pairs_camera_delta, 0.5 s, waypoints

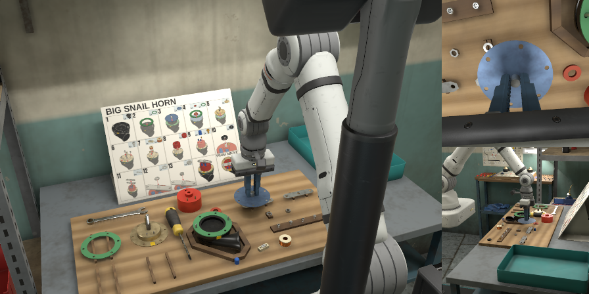R 89 127 1300, 2 87 50, -97 14 -22, 13. Base. Camera 1704, -1 -87 -50

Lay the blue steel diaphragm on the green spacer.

position x=-57 y=+42 z=-94 rotation rx=-0.2 ry=+10.2 rz=+5.8 grip=-4
